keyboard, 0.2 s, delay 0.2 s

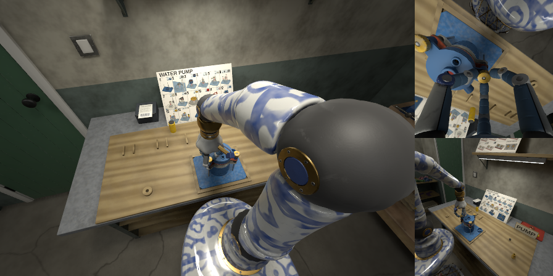R 6 536 345, -1 100 1, -96 0 -28, 23, tips 0 -20 147, 18 10 147, -15 9 147. Base. Camera 705, 0 77 64, 100 0 0

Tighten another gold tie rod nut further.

> d1 f1 s1 k1 e24 x19 index -3 -1 -1 middle 3 -2 -2
